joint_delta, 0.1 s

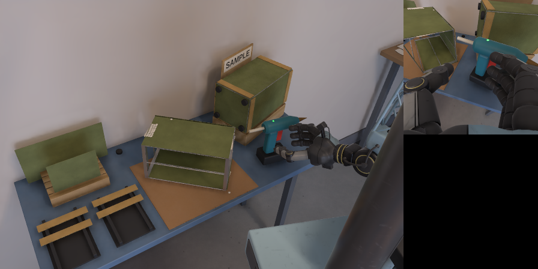R joints 42 51 10 138 115 64 -104, 597 -52 166, 76 54 -37, 59 -81 2, 69, tips 0 -47 176, 30 45 178, 0 45 178, -30 45 178. Torso joints 572. Base. Camera -243 426 986, 74 -16 -65, -19 -98 3

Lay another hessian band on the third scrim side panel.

R511573510505574580423499t500500500i500500500m500500500r500500500 B500500500
